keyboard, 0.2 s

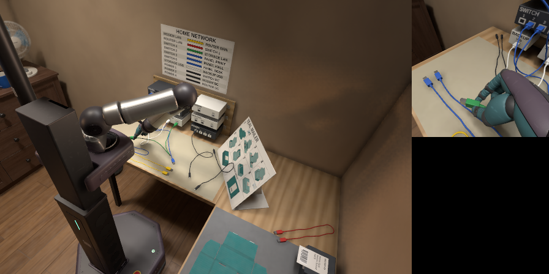R -337 915 1044, -53 84 -10, -1 11 99, 0, tips 15 36 124, 16 56 126, 7 45 63, -10 42 56, -22 42 51. Base. Camera 997, 6 64 76, 100 -9 0

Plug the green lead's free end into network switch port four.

> d6 r9 w4 k5 e7 j1
